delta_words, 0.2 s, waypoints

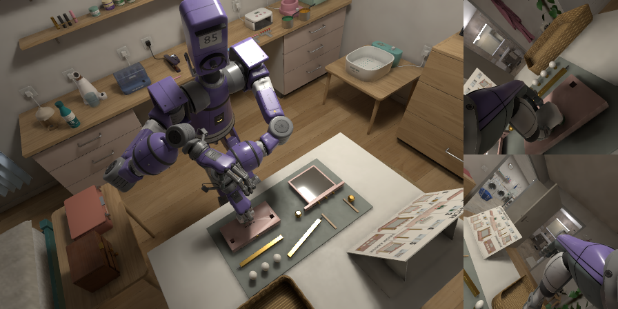R -91 679 457, 27 87 -41, 80 -44 -40, 96, tips 15 -12 123, 21 106 124, 4 106 125, -13 107 122. L -99 998 537, 18 98 10, -51 1 86, 33, tips 14 -22 124, 24 -69 125, 6 -70 125, -10 -43 56. Base. Camera 1087, -12 75 65, 99 15 0

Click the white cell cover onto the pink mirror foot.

R right 0t500500500i500500500m500500500r500500500 L down 5 tipaway 0 close 15t502477494i499511497m499510497r500500500 B500500500
